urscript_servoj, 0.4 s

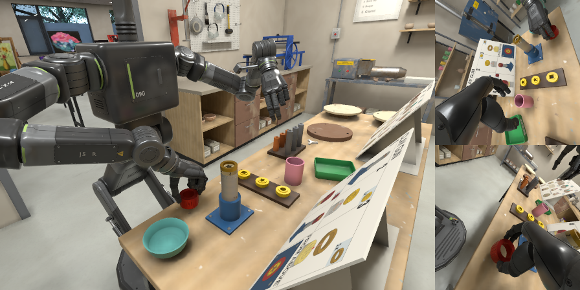R joints 80 56 -102 120 84 -39 -18, 348 -120 852, -1 -1 -100, 19 98 -1, 48, tips 15 14 124, 24 77 125, 6 78 125, -10 43 56, -22 42 51. L joints 49 48 -27 119 69 -87 -19, 456 208 1024, 26 14 -95, -47 88 0, 58, tips 15 -10 124, 24 -83 125, 6 -83 125, -10 -40 66, -21 -39 60. Torso joints 302. Base. Camera 739 -473 1247, -56 71 -42, 80 60 -4
servoj([1.3950, 0.9785, -1.7879, 2.0939, 1.4718, -0.6801, -0.3228]) # right
rq_move(127) # right
set_thumb([0.015, 0.014, 0.124]) # right
set_index([0.024, 0.077, 0.125]) # right
set_middle([0.006, 0.078, 0.125]) # right
set_ring([-0.010, 0.043, 0.056]) # right
set_little([-0.022, 0.042, 0.051]) # right
servoj([0.8541, 0.8312, -0.4680, 2.0785, 1.2060, -1.5144, -0.3343]) # left
rq_move(101) # left
set_thumb([0.015, -0.010, 0.124]) # left
set_index([0.024, -0.083, 0.125]) # left
set_middle([0.006, -0.083, 0.125]) # left
set_ring([-0.010, -0.040, 0.066]) # left
set_little([-0.021, -0.039, 0.060]) # left
set_torso([0.302])
set_base([0.000, 0.000, 0.0000])

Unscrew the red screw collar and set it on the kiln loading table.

servoj([1.3485, 0.9628, -1.8182, 2.0622, 1.4045, -0.6212, -0.3038]) # right
rq_move(166) # right
set_thumb([0.015, 0.023, 0.124]) # right
set_index([0.024, 0.073, 0.125]) # right
set_middle([0.006, 0.073, 0.125]) # right
set_little([-0.021, 0.041, 0.051]) # right
servoj([0.8539, 0.8308, -0.4685, 2.0771, 1.2057, -1.5140, -0.3352]) # left
set_middle([0.006, -0.084, 0.125]) # left
set_ring([-0.010, -0.041, 0.067]) # left
